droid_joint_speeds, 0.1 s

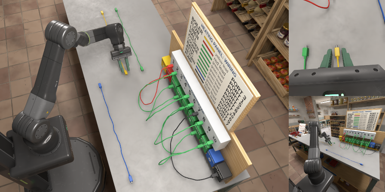R joints -41 58 63 -28 86 139, 578 241 28, 1 -62 -79, -100 -2 1, 26. Torso joints 409. Base. Camera 377 -622 1178, 18 49 -85, 94 -35 0

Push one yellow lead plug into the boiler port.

[-0.01, 0.04, 0.01, 0.00, -0.04, 0.03, 0.77, 0.000, 0.000, 0.000, 0.00]
